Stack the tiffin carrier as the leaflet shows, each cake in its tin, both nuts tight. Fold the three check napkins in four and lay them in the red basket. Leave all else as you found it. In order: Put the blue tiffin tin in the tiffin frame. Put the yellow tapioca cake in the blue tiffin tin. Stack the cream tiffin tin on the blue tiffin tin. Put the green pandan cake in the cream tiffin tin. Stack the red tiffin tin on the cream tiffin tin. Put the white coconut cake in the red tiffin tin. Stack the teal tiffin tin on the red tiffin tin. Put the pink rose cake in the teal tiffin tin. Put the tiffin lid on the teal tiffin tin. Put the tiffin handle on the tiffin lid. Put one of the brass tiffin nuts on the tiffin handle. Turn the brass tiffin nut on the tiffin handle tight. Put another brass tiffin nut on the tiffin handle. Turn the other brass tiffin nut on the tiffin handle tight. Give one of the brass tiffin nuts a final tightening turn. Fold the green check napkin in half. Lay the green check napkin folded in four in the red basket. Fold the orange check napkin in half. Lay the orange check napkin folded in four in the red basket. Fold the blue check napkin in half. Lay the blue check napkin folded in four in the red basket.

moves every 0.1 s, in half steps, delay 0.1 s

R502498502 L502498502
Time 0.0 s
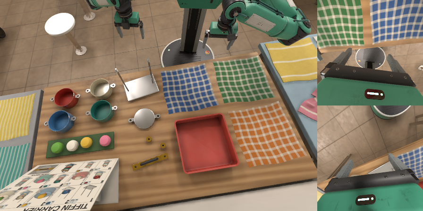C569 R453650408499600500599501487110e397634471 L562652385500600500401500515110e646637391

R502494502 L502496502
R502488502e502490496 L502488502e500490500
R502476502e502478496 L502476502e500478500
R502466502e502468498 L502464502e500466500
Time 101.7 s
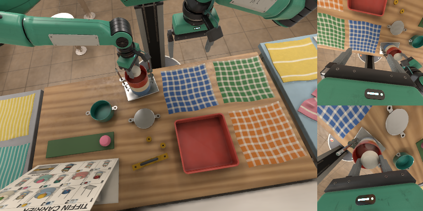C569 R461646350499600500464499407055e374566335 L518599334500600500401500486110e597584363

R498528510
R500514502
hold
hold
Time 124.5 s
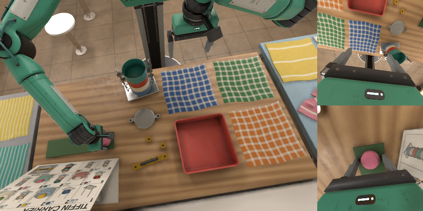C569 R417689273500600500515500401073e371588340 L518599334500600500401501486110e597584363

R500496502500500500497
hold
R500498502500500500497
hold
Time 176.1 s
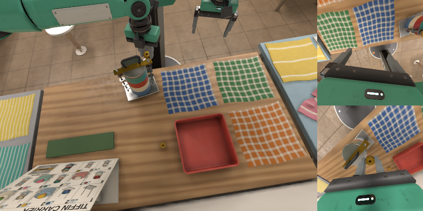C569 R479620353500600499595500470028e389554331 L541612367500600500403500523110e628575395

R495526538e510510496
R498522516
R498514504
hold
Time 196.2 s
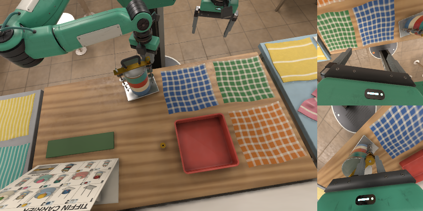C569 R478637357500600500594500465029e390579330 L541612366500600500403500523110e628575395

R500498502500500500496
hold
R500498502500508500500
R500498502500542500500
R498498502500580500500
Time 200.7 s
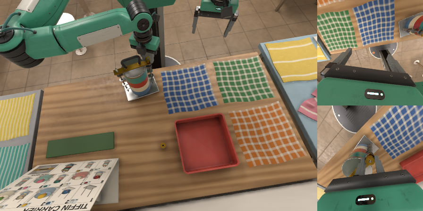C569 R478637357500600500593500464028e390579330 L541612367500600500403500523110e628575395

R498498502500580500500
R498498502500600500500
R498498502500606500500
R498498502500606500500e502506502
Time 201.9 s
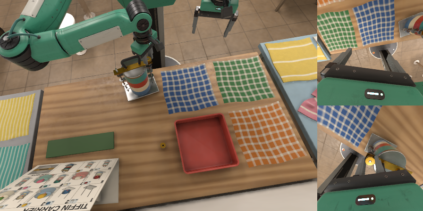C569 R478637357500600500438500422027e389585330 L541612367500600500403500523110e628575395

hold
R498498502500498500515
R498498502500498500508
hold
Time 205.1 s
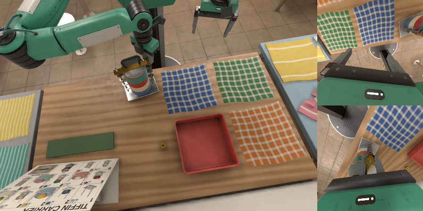C569 R478637357500600500559500419028e390581330 L541612366500600500403500523110e628575395

R498498502500552500500
R498498502500538500500
R498498502500536500500
R498498502500534500500e500498500
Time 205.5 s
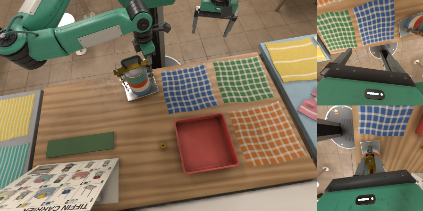C569 R478637357500600500533500406028e389582330 L541612367500600500403500523110e628575395

R498498502500538500500
R498498502500562500500
R498498502500588500500
R498498502500602500500
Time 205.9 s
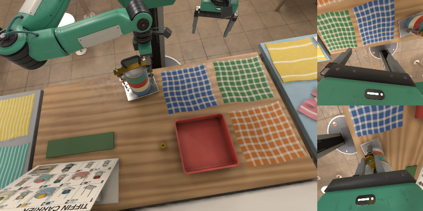C569 R478637357500600500496500400028e389583330 L541612366500600500403500523110e628575395

R498498502502598500500e500508502
R498498502502564500500
R498498502500526500500
hold
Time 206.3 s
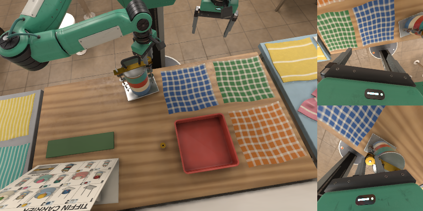C569 R478637357500600500443500418028e389584330 L541612367500600500403500523110e628575395

hold
R498498502500500500515
R498498502500500500507
R498498502500492500500
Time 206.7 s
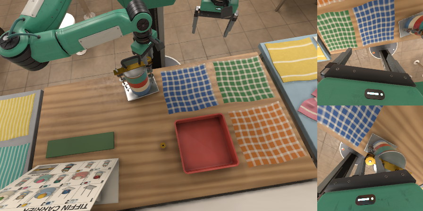C569 R478637357500600500443500418041e389584330 L541612367500600500403500523110e628575395

R498498502500458500496
R500500502500420500500
R500500502500400500500
R498498502498396498500
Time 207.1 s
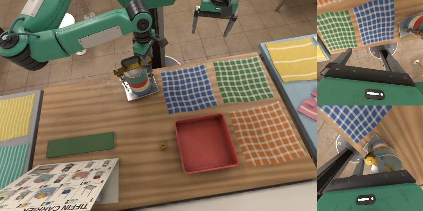C569 R478637357500600500477500403037e390583330 L541612367500600500403500523110e628575395

R498498502498394498500
R498498502500394498500e500484500
R498498502500394500497
R498498502500396500500
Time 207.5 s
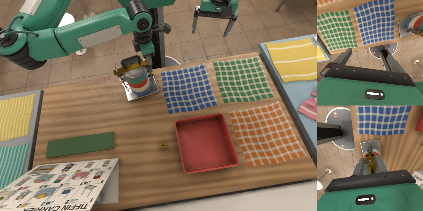C569 R478637357500600500551500414037e389580330 L541612367500600500403500523110e628575395

R498500502500396500500
R498498502500402500500
R498498502500438500500
R500498502500474498500
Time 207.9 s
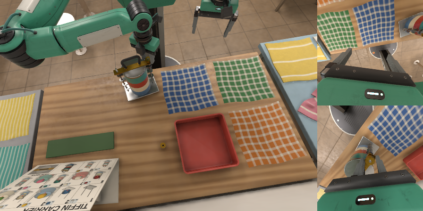C569 R478637357500600500594500467034e390579330 L541612367500600500403500523110e628575395

hold
hold
R498498502500500500496
hold
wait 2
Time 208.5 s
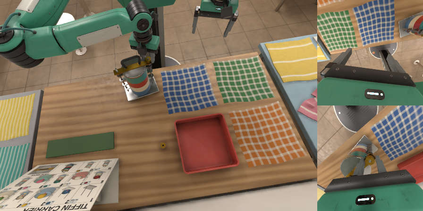C569 R478637357501600500596500472034e389579330 L541612367500600500403500523110e628575395

R498500502500502500496
hold
R498500502498500500496
hold
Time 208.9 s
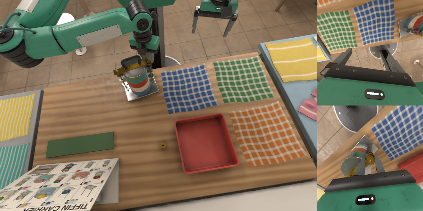C569 R478637357500600500596500471028e389579330 L541612367500600500403500523110e628575395

R498500502500506500496
R498500502500542500500
R498500502500580500500e498502500
R498500502500600500500
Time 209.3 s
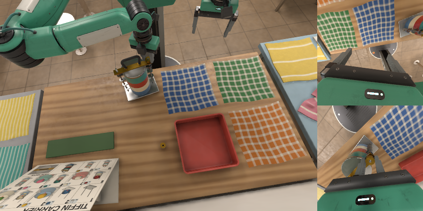C569 R478637357500600500588500453028e389580330 L541612367500600500403500523110e628575395

R498500502502604500500
R498500502502604500500
R498498502500604500500
R498498502500606502500
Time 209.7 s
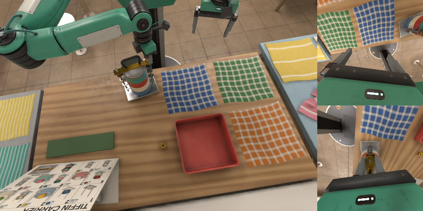C569 R478637357501600500533500406028e389582330 L541612367500600500403500523110e628575395

R498498502500604502500
R498498502500606500500e502508502
R498498502500600500500
R498498502500564500500
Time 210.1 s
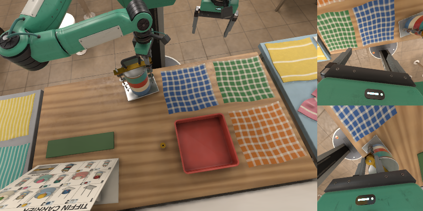C569 R478637357500600500460500408028e389584330 L541612366500600500403500523110e628575395

hold
hold
hold
R498498502500500500514
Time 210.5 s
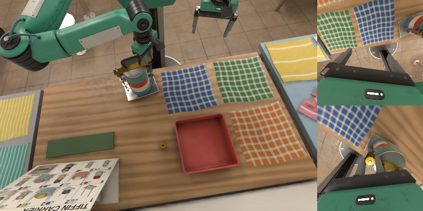C569 R478637357500600500443500418028e389585330 L541612367500600500403500523110e628575395

R498498502500500500507
hold
hold
R498500502500478500500
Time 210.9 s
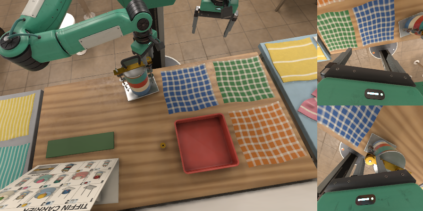C569 R478637357500600500443500418035e389584330 L541612367500600500403500523110e628575395

R498500502500438500500
R500498502500406498500
R500498502500396498500e496482498
R498498502500396500500
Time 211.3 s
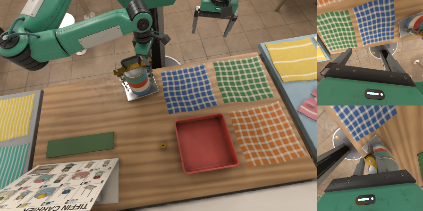C569 R478637357500600500496500400035e389583330 L541612367500600500403500523110e628575395

R498498502500396500500
R498498502500394500500
R498500502500396498500
R498500502500396498500
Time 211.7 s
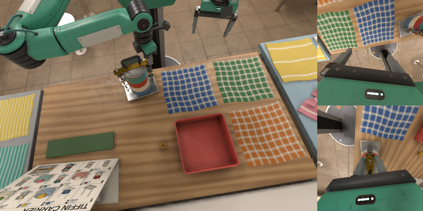C569 R478637357500600500565500424035e390580330 L541612366500600500403500523110e628575395

R498498502498394498500
R498498502498418500500
R498498502500458500500
hold
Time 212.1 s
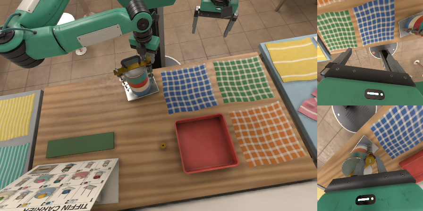C569 R478637357500600500596500471035e390579330 L541612367500600500403500523110e628575395

hold
hold
R498500502500500500496
hold
R498498502500500500496
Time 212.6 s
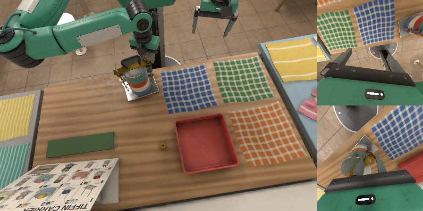C569 R478637357500600500596500471031e389580330 L541612367500600500403500523110e628575395

hold
R500498502500500500497
hold
R498498502500522500497e498494500
R498498502500562500500
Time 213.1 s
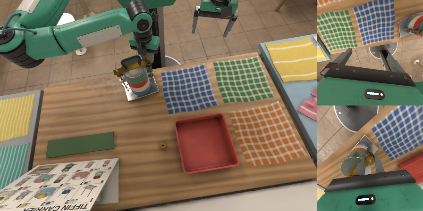C569 R478637357500600500595500470027e390579330 L541612367500600500403500523110e628575395

R498498502500592500500
R500498502500604500500
R500498502500604500500
R500498502500606500500
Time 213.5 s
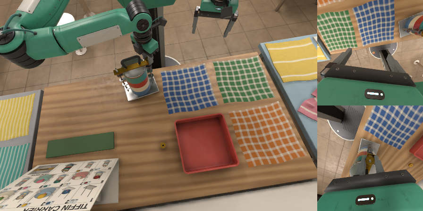C569 R478637357500600500558500419027e389581330 L541612366500600500403500523110e628575395

R500498502500592502500
R500498502500564502500e498500498
R500498502500544500500
R500498502500536500500
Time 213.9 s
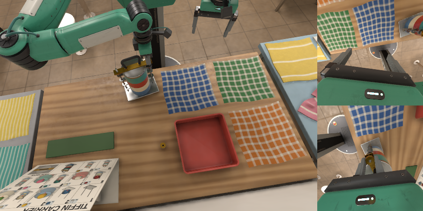C569 R478637357500600500505500400027e390582330 L541612367500600500403500523110e628575395

R500498502500534500500
R500498502500534500500
R500498502500550498500
R500498502500576500500
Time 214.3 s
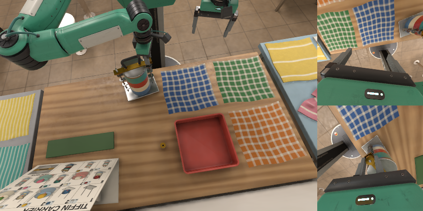C569 R478637357500600500474500404027e389583330 L541612366500600500403500523110e628575395

R500498502500574500500
R500498502500540500500
hold
hold
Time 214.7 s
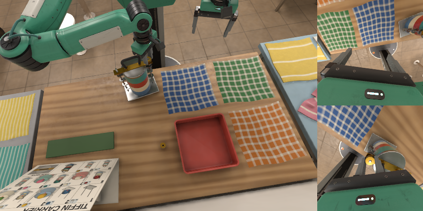C569 R478637357500600500443500418027e389585330 L541612366500600500403500523110e628575395

R500498502500500500508
hold
hold
R498498502
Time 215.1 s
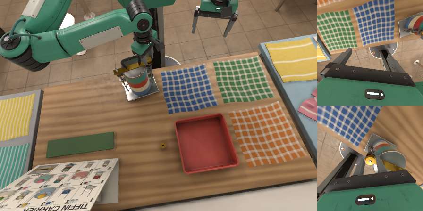C569 R478637357500600500443500418035e390585330 L541612366500600500403500523110e628575395

R498498502500492498500
R498498502500458498500
R498498502500420500500
R498498502498400500500e502484498
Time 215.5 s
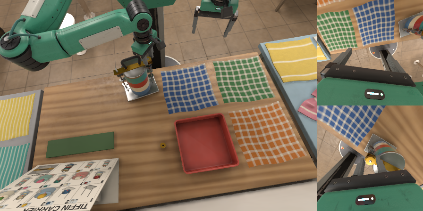C569 R478637357500600500460500408035e390584330 L541612367500600500403500523110e628575395

R498500502498396500500
R498500502500394500500
R498498502500396498500
R498498502500396498500
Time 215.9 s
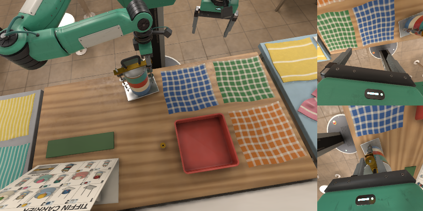C569 R478637357500600500533500406035e390581330 L541612367500600500403500523110e628575395

R498498502500396500500e498486498
R498498502500394500500
R498498502500402500500
R498500502500436500500
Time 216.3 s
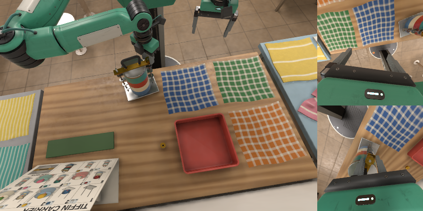C569 R478637357500600500588500453035e390579330 L541612367500600500403500523110e628575395

hold
hold
hold
R498498502500500500496
hold
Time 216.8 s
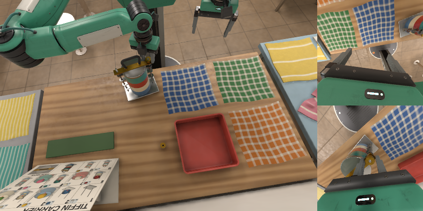C569 R478637357500600500596500471035e390579330 L541612366500600500403500523110e628575395

hold
R498498502500500498496
hold
R498498502500500500496
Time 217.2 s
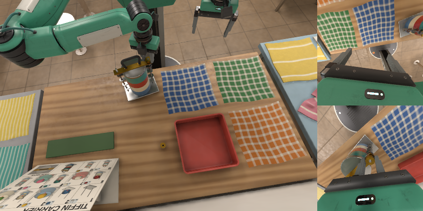C569 R478637357500600500596500471029e389579330 L541612367500600500403500523110e628575395

hold
R498498502498500500496
R498498502500522500500
R498498502500562500500
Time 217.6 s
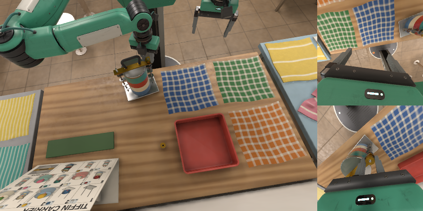C569 R478637357500600500594500466028e389579330 L541612367500600500403500523110e628575395

R500498502500594500500
R500498502500604500500e498504500
R500498502500606500500
R498498502500606500500
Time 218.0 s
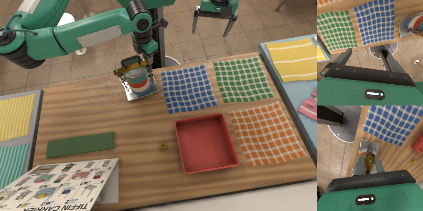C569 R478637357500600500549500413028e389581330 L541612366500600500403500523110e628575395

R498498502500604500500
R498498502500604500500
R500498502500606500500
R500498502502606500500e504506502
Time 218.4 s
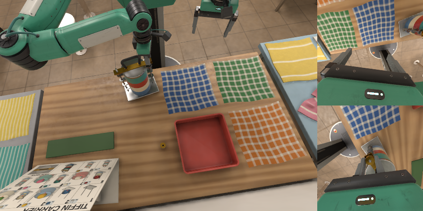C569 R478637357500600499476500403028e389584330 L541612367500600500403500523110e628575395

R500498502502582500500
R498498502500542500500
hold
hold
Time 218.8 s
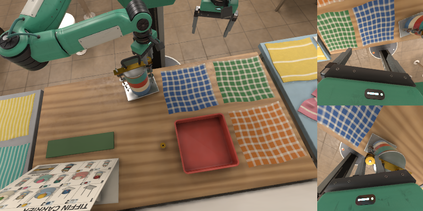C569 R478637357500600500443500418028e389584330 L541612367500600500403500523110e628575395

R498498502500500500500
R498498502500500500515
R500498502500500500507
hold
hold
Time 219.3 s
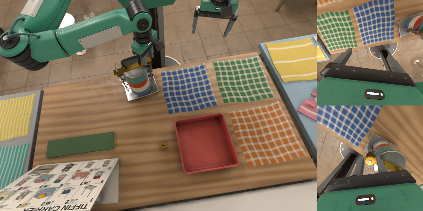C569 R478637357500600500442500418035e389584330 L541612367500600500403500523110e628575395

R498498502500478500500
R498498502500438500500
R498500502500406500500
R498500502500396500500
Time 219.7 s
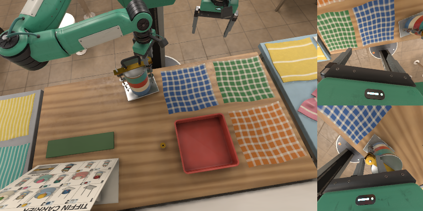C569 R478637357500600500477500403035e390583330 L541612367500600500403500523110e628575395

R498498502500394498500
R498498502500396498500
R498498502498394498500
R498498502498396500500e502486498
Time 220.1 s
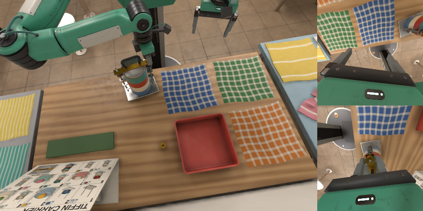C569 R478637357500600500550500413035e389582330 L541612367500600500403500523110e628575395

R498498502500396500500
R498498502500396500500
R498498502500416498500
R498498502500458500500
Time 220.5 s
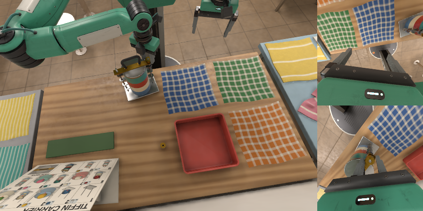C569 R478637357500600500594500466035e389579330 L541612366500600500403500523110e628575395

R498500502500488500500
hold
hold
R498498502500500500496
